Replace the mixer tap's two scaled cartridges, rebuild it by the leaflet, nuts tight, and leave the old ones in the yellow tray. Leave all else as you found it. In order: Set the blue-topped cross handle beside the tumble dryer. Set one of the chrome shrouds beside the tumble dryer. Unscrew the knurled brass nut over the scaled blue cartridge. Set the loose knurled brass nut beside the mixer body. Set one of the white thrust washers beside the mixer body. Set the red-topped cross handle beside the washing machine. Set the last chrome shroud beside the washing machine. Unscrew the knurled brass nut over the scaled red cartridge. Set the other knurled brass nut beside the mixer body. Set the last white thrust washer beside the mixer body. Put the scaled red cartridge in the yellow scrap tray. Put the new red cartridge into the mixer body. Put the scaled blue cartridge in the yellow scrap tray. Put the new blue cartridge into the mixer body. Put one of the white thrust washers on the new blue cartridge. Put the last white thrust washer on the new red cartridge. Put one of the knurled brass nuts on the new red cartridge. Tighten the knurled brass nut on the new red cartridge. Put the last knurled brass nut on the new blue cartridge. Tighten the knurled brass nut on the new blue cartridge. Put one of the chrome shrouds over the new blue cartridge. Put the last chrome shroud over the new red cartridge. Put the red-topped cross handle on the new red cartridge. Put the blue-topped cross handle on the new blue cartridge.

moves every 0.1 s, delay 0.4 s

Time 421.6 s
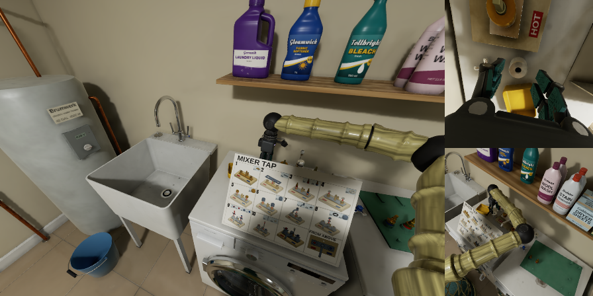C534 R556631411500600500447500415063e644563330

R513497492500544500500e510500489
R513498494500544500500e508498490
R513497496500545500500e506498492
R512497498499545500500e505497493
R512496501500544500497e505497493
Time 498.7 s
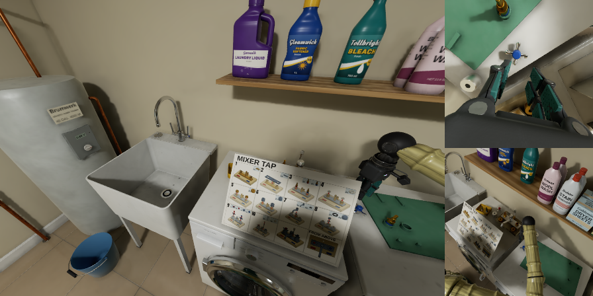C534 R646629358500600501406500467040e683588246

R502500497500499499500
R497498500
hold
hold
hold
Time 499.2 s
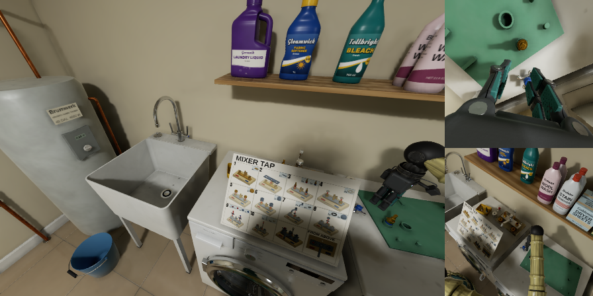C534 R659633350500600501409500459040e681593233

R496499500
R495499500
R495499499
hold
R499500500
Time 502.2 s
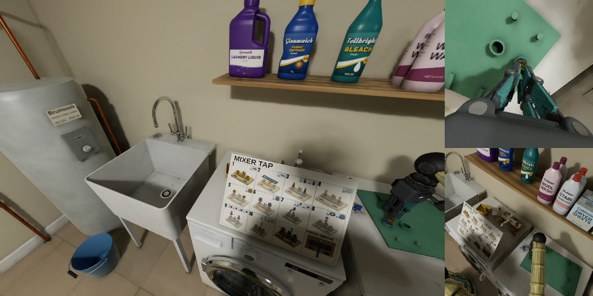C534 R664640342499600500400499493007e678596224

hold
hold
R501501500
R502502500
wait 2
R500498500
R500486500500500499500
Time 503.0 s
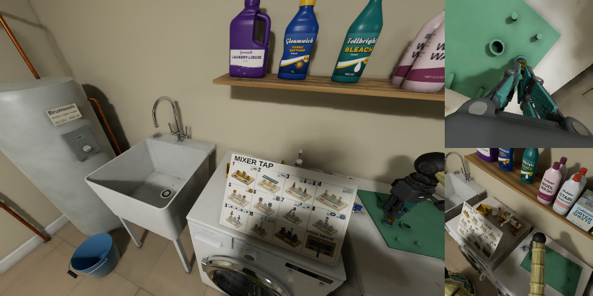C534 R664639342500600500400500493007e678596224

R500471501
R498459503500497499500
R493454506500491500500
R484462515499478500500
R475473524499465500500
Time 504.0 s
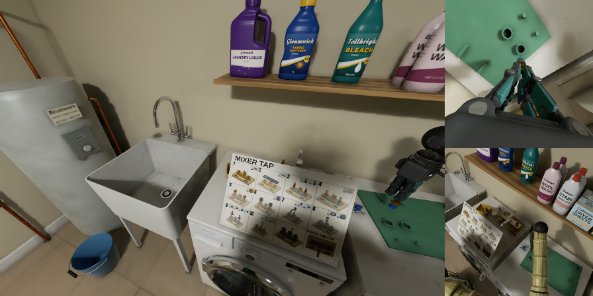C534 R660617349500600500407500463007e680591235

R467499532501453500500
R467502532501453501500
R468506531500452501500
R469510531500453500500
R470512532501453500500
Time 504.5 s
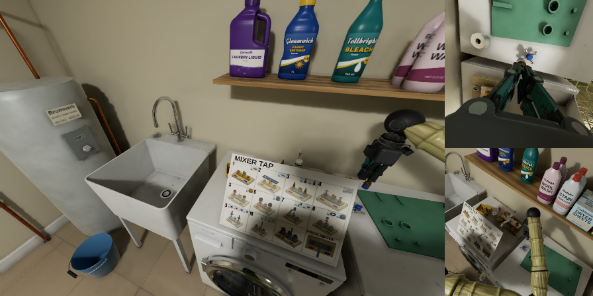C534 R642613366501600499469500405007e679582256

R470514532501453501500
R472514531500454501500
R477512526500461501500e489496529
R484509520501471501500
R492506510501484500500
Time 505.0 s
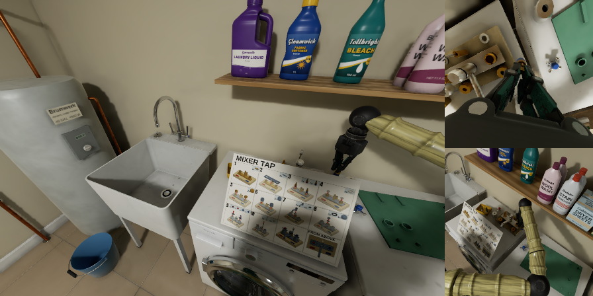C534 R626616383501600500555499416007e677573276

hold
R498498499
hold
R499499500500500500500
hold
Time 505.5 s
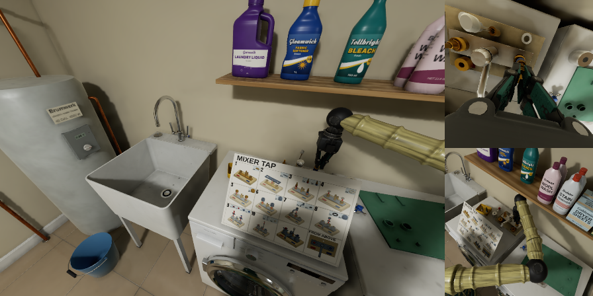C534 R616621396500600500593500464007e672570290

R500501499
R499503499
R499504499
R500504499
R500504500500500501500
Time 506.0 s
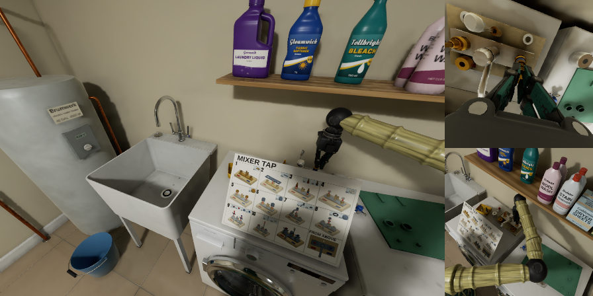C534 R616621396500600500593500464007e672570290

R499504500
R499506500
R500507501
R500506501
R500504500
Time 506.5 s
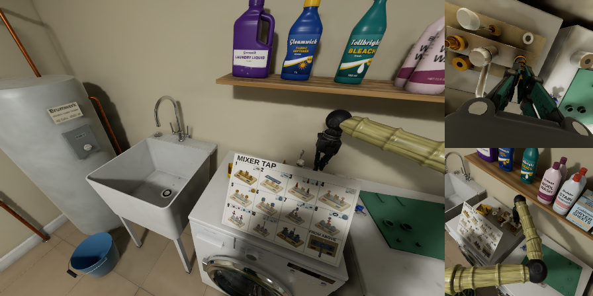C534 R616623396500600500593500464007e673571290

R499504500
R500505500
R500505501
R500504501
R499504501
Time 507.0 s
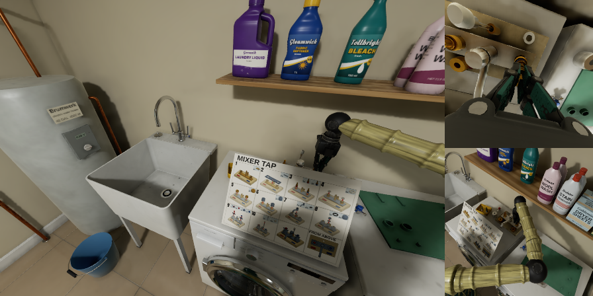C534 R616626396499600499593500464007e673571289

R499505501
R500505501
R500504501
R500504501
hold
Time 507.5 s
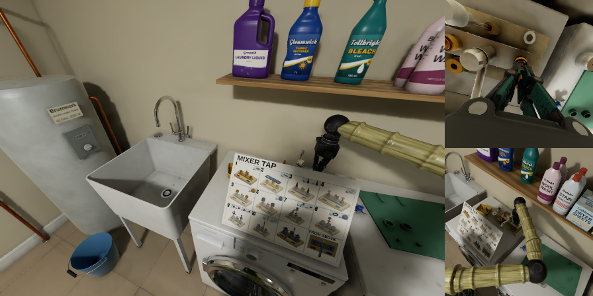C534 R616629396499600499593500464007e673572290

R500504501
hold
hold
R500503501500500500533
R500501501
hold
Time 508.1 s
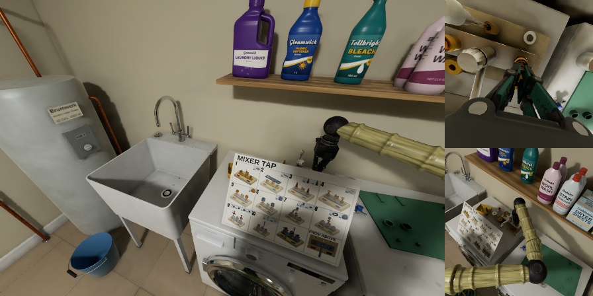C534 R616630396500600500593500464007e673572290

hold
R499498499
hold
hold
hold
hold
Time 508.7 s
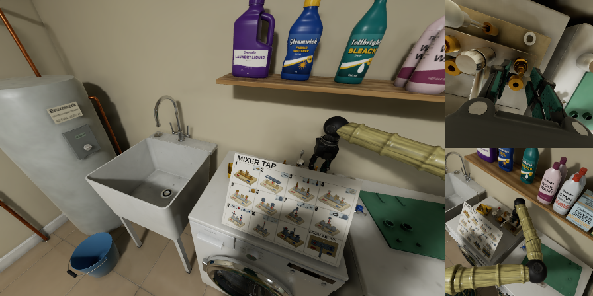C534 R616630396500600500593500464040e673572289

hold
hold
R500499500
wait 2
R499499499
R499497499
R499486500
R499475500500502500500
R500474502500512499500
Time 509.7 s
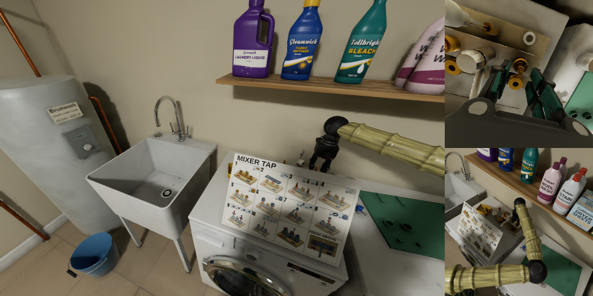C534 R616630396500600500593500464040e673572289

R501481504500523499500
R502489507500534500500e498500505
R503495508500542500500
R503498508500545500500
R502499508500546500500
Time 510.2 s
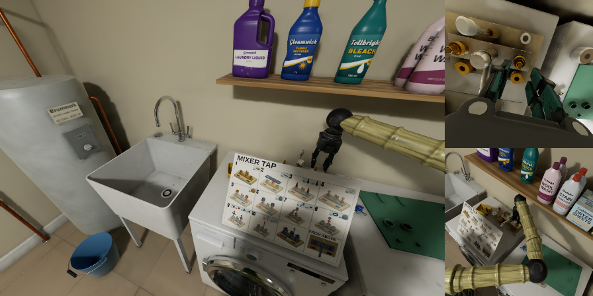C534 R617621396500600500588500453040e673570290

R502500507500546499500
R503500508500546499500
R504501508500546500500e498500504
R504501508501546500500e498503505
R503501508501546499500
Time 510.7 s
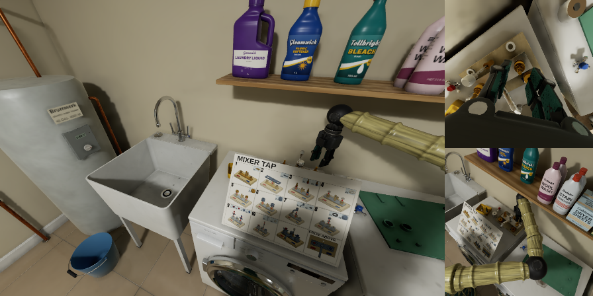C534 R618619401500600500528500404040e671569292

R502501508500545499500
R502502508500545500500
R503503508500546500500e497500506
R504504508501547500500e498501504
R504506508501546499500e498501504
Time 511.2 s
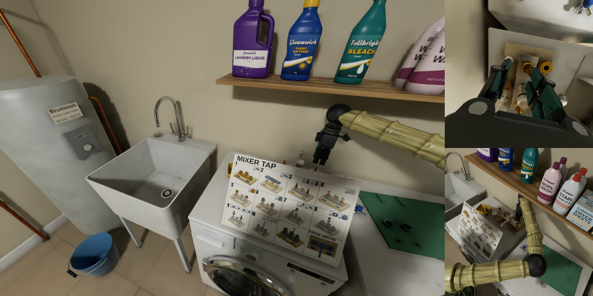C534 R620620405500600500445500416040e670568295

R503508508500545499500e497501506
R502512508500544500500
R502520506500536500500
R502527504500526500500
R501530502501514500500
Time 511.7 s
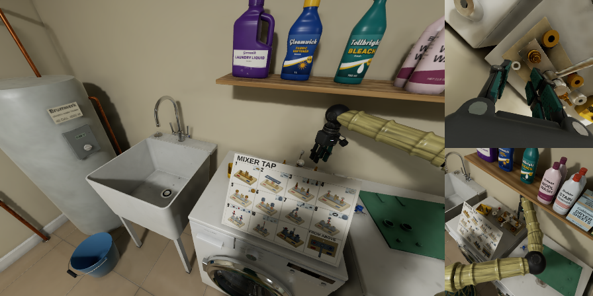C534 R622623410500600500401500487040e668567298

R500528500
R499517499
R499505499500500500500
hold
hold
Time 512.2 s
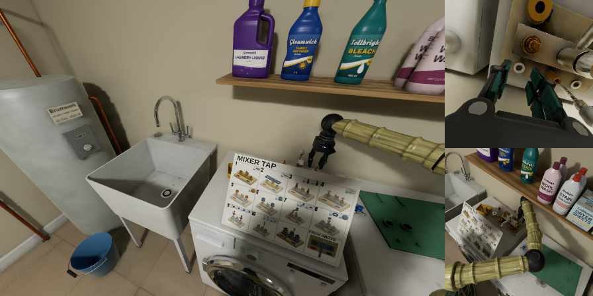C534 R624636412500600500407500536040e667569300

R499504500
R499510500e500506501
R499513500
R500513500
R499509500
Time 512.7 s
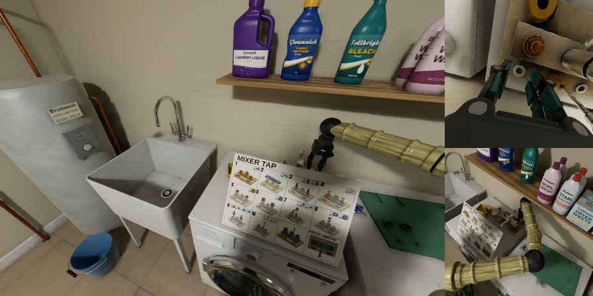C534 R624639412500600500407500536040e667570300

R499505499
R499502499
hold
hold
R499500500500500500477
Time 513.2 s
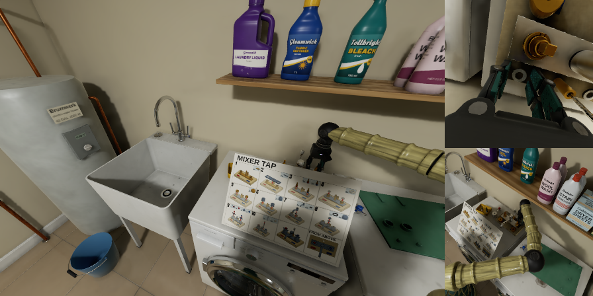C534 R623645412500600500407500536040e667572301

hold
hold
hold
hold
hold
R500486500500500500490
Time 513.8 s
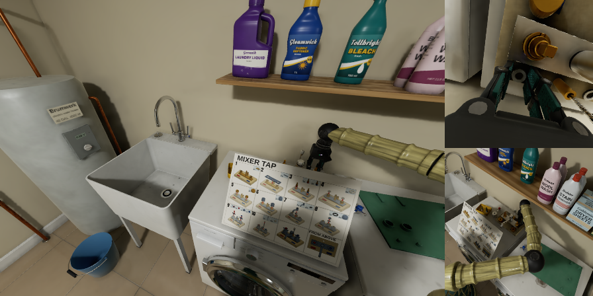C534 R624645412500600500407500536025e667572301

R499470499500499500500
R497455496500495500500
R495450492500489499500e502492495
R492454485500475499500
R489465478499462500500
R487478475499458500500
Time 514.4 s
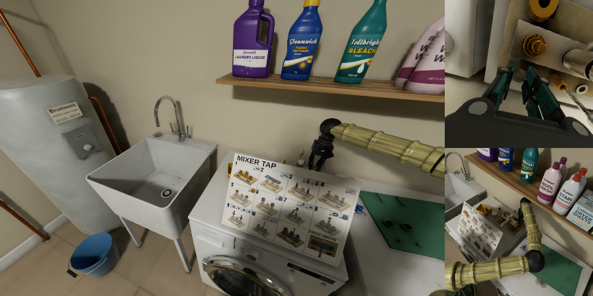C534 R623637412500600500406499534025e667570300

R488491476499461500500
R491506484499473500500
R495516491499485500500
R498513497
R499504499500498501500
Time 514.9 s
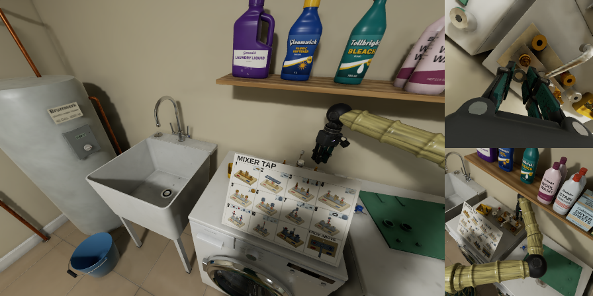C534 R619619402500600501402501479025e670567294

hold
hold
hold
R499502500
R499504500500500499500
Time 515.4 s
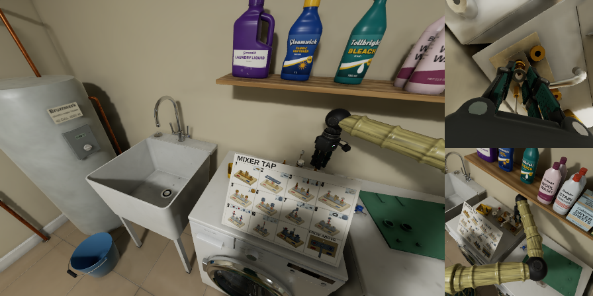C534 R617623399500600500409500459025e672568291

R499505500
R499505500e500505501
R499505499
R499505499
R499504500
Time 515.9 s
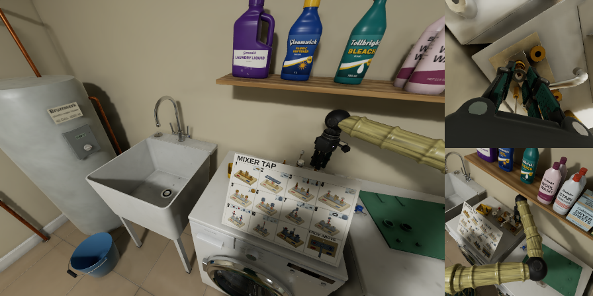C534 R617624399500600500409500459025e672569291

R499504500
R499505500
R500505499
R500505500
R499505500
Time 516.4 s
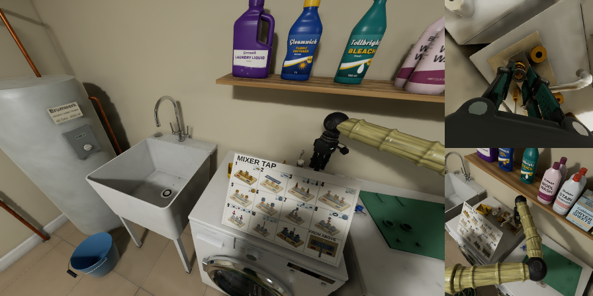C534 R617627399500600500409500459025e672570292

R499504500
R499504499
R499504499
R499505500
R499505500
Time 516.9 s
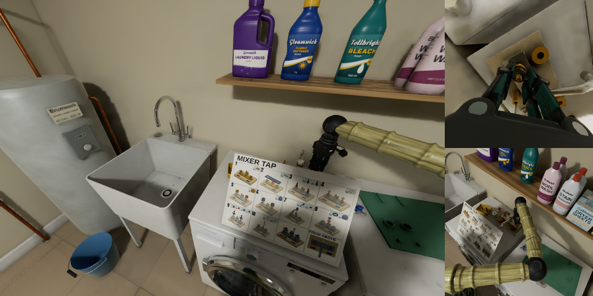C534 R617630399500600500409500459025e672571292

R500504500
R500502499
hold
hold
R499501500
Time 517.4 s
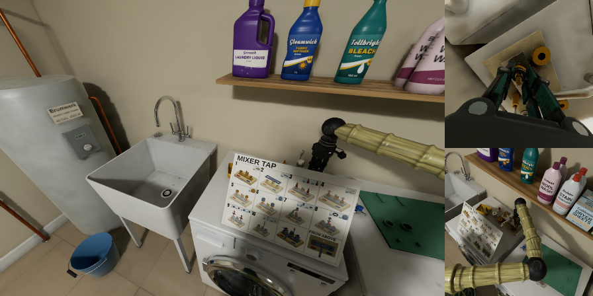C534 R617633399500600500409500459025e672571292

R499501500500500500515
R499500500
R499499500
hold
hold
R500499499
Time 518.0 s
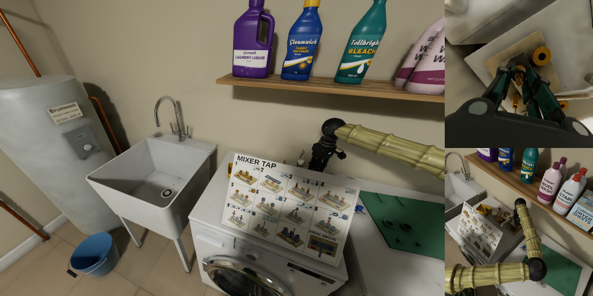C534 R617633399500600500409500459039e672571292

hold
hold
hold
R499486500
R498473500
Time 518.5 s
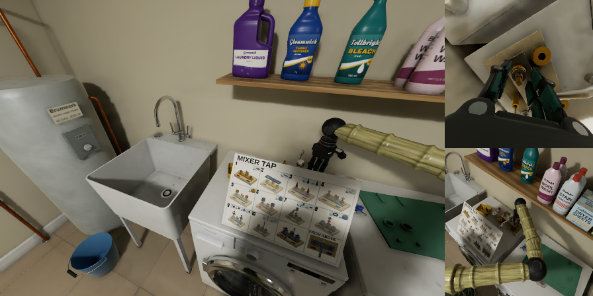C534 R617633399500600500409500459040e672571291

R495465500500501500500
R490465499499504500500
R478471499500509500500e494493511
R465480499500513500500
R456486500500517500500
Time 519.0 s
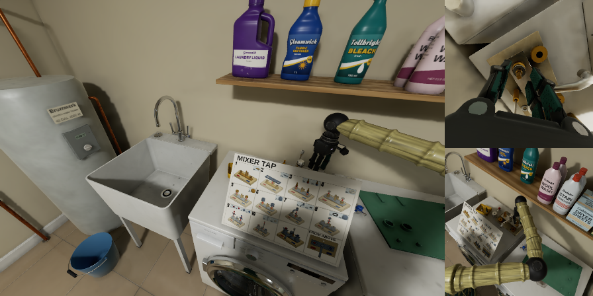C534 R617626399500600500409500459040e672570291

R453488503500519500500
R458493512500521500500
R465499523500522500500e479491533
R475508535499522500500e477495535
R485515541500521500500e476497534
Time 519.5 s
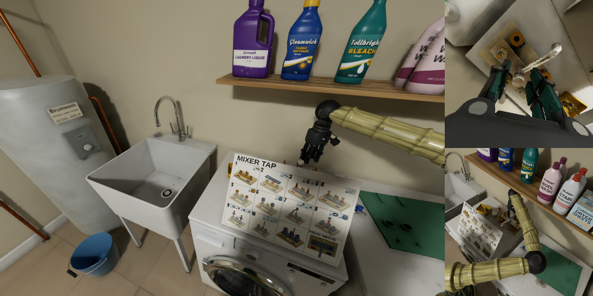C534 R601614399500600500402500481040e668565297

R492522541501518500500e478501530
R496528537501515500500e480505527
R498537529501511500500e485510521
R499541521501508500500e491513513
R500537510
